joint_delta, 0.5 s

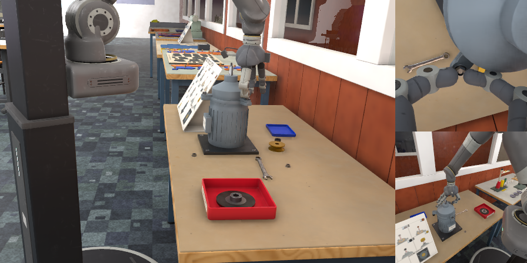R joints 1 31 -10 109 -4 47 -63, 566 -87 210, 0 0 -100, 83 56 0, 6, tips 0 -16 158, 30 116 165, 0 13 160, -30 112 167. Torso joints 762. Base. Camera -317 -1035 488, 55 77 -31, 82 -57 4

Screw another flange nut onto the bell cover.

R416515394501587508798494t500505497i500491506m500492496r500486508 T501 B500500500
